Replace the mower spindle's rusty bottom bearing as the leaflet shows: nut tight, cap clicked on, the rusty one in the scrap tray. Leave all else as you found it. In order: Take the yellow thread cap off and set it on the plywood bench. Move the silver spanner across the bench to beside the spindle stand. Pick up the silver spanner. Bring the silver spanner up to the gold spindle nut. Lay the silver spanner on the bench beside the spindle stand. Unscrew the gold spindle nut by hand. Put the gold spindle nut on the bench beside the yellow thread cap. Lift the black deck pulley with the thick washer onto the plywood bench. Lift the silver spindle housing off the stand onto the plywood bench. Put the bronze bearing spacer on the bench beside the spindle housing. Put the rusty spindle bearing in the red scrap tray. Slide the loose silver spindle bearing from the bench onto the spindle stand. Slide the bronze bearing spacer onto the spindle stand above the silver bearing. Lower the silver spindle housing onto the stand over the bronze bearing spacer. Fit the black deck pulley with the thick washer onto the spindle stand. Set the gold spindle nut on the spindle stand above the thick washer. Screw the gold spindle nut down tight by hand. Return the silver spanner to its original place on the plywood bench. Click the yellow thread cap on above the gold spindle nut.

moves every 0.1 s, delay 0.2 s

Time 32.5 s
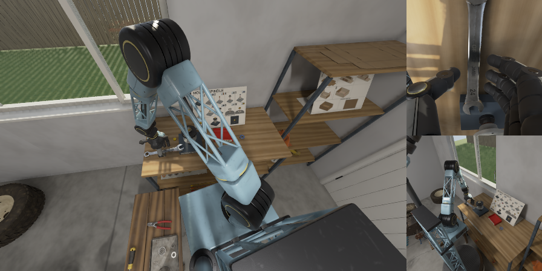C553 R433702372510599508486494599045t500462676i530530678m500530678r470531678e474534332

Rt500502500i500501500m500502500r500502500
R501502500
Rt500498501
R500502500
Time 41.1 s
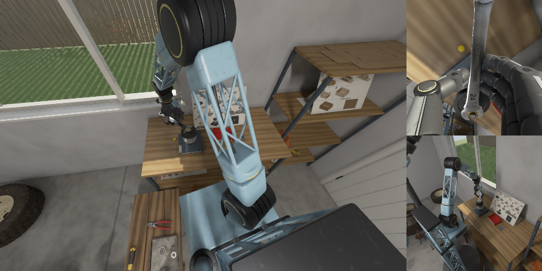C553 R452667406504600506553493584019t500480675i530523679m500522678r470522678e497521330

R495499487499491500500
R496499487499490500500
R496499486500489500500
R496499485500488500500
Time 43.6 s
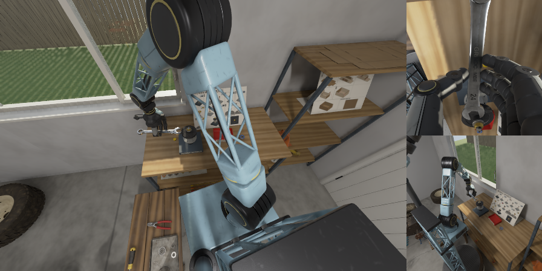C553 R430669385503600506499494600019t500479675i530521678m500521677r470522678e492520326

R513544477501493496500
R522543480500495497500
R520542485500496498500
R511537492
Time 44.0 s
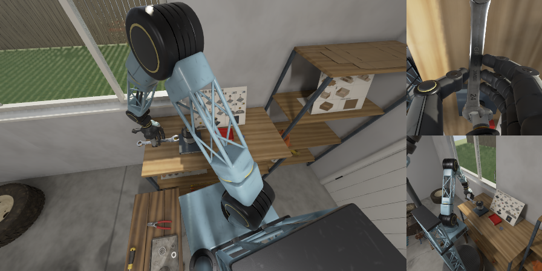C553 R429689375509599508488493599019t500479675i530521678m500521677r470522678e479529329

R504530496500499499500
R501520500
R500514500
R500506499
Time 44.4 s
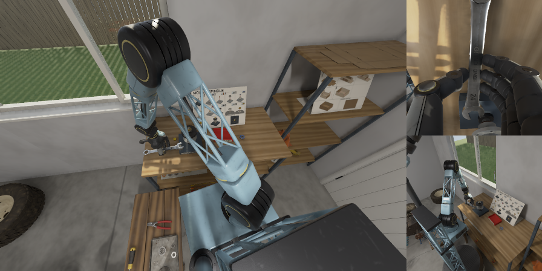C553 R433702372511599508485494599019t500479675i530521678m500521677r470522678e473534332

R500502499
hold
hold
R500503500t500511496i500492498m500493498r500493498
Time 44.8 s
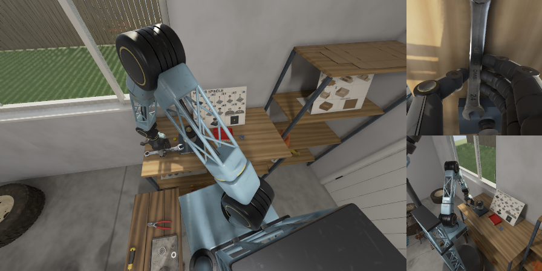C553 R433706373511599508485494599019t500479675i530521677m500521677r470522678e471536333

R500503500500499500500t500501500i500499500m500499500r500499500
Rt500499500i500501500m500501500r500501500
R500503499500500500500
Rt500500499i500501500m500501500r500501500
R501499500t500499500i500501500m500501500r500501500
R501493500t500495500i500505500m500505500r500505500
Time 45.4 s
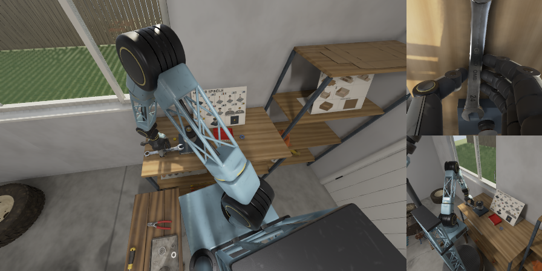C553 R433706372511599508484494599023t500477676i530523678m500523678r470523678e471537333

R500487500t500489500i500509500m500510500r500509500
R500484500t500489500m500508500
R500487500t500493500i500504500m500504500r500504500
R500492500i500501500
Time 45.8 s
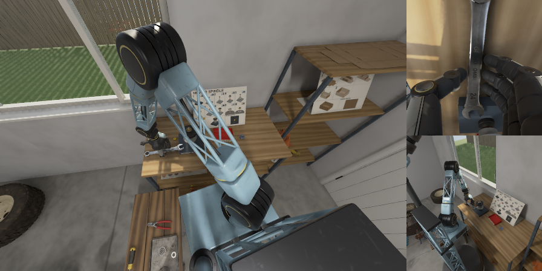C553 R433703373511599508485494599035t500471676i530529678m500529678r470529678e473534332

hold
hold
hold
Rt500497501i500505501m500503501r500505502
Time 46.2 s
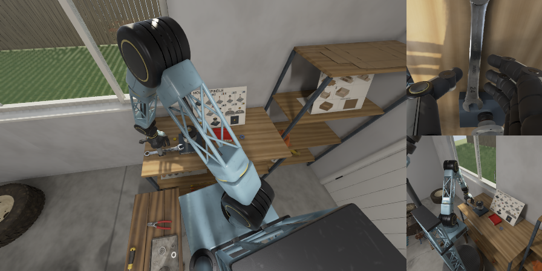C553 R433700372511599508484494599042t500466676i530531678m500532678r470532678e474533331

Rt500483505i500521503m500517504r500521503
Rt500462506i500553501m500536505r500553501
Rt500448500i500581483m500550500r500581482
Rt500459497i500562482m500541497r500562482
Ri500535483m500526495r500535483
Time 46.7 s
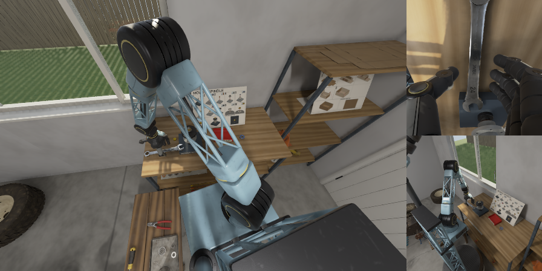C553 R433700372511599508485494599089t500444682i530566682m500556683r470566683e474533331

Rt500485495i500516489r500516489
Ri500511492r500511491
Rt500495498i500508493r500508493
R502498501t500502499m500497500r500503497
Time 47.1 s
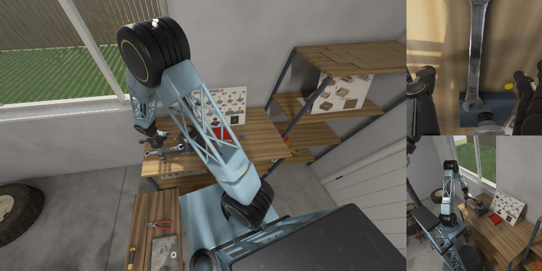C553 R433700372511599508485494599152t500411677i530619662m500590679r470620661e474533331

R505496502t500507500m500493500
R508492504500500501500t500510500i500503497m500491500
R511489506t500510499m500490499
R514486508499500501500t500509499m500490499
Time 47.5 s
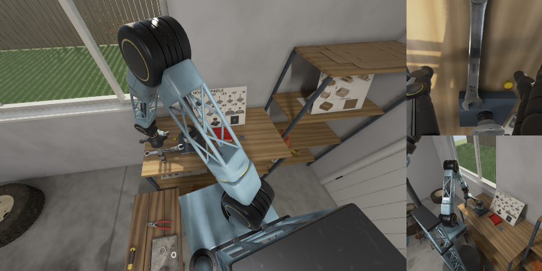C553 R434699373511599508484494599149t500413676i530620661m500585679r470621660e476532331

R517483510t500508499m500490499
R519482511499501501500t500507500m500490500
R519481510499501502500t500507500m500489500
R519481510498500501500t500507500m500489500
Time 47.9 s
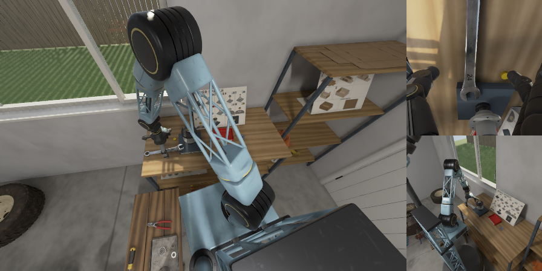C553 R439694376509599507484494599127t500423676i530620661m500573678r470621660e482528331

R519480511498500501500t500507500m500488500
R519481512t500508500m500489500
R520481511499500501500t500508500m500488500
R520481510499500501500t500509500m500495500
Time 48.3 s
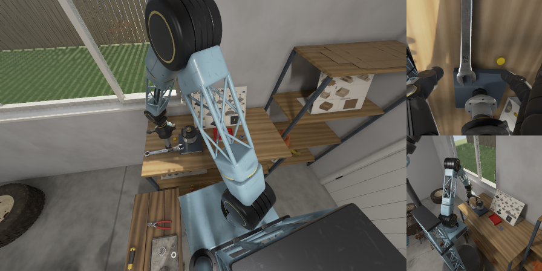C553 R447686380507600505485496599107t500430676i530620661m500560678r470621660e492523331

R519480511499500502500t500509500m500495500
R519481511t500509500
R519481511499500501500t500509500
R519481510498501501500t500501500m500494500r500503497
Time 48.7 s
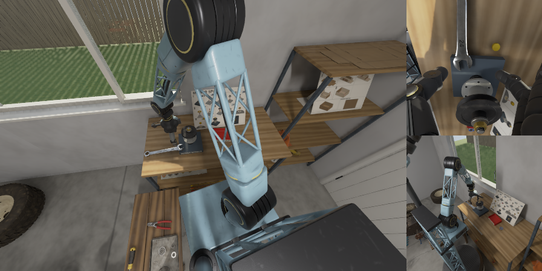C553 R455678384505600504485496599088t500439676i530620661m500551678r470621660e501519330

R520481511t500510499i500502498m500479497r500500499
R520481511499500501500t500501500i500505496m500501500r500503497
R519481511499500501500m500504501
R519481510499500501500t500501500i500505496m500511501r500505496
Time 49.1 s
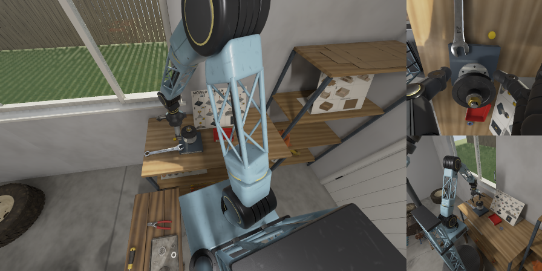C553 R464669389503600503486498599067t500448676i530619662m500538677r470619662e511514326

R518482510499500501500i500504496m500505500r500505496
R516484509499500501500i500502498r500505496
R513486508t500501500
R511489507499500500500
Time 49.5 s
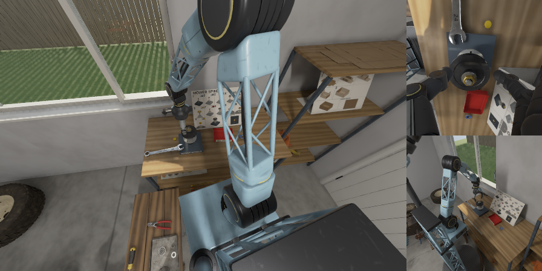C553 R471662393501600501486499599076t500449676i530624658m500548678r470623659e518512324

R508492504499500500500
R505496503
R503498501
hold
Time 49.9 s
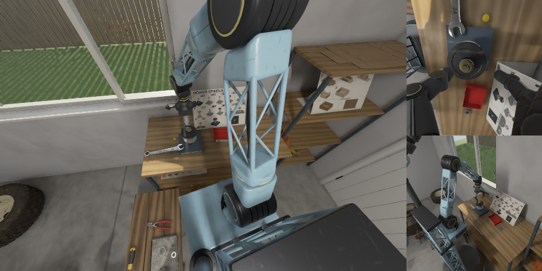C553 R475657396500600500486500599076t500449676i530625657m500548678r470625657e520511322

hold
hold
R500510500e501504509
R500520500500501500500
R500523500
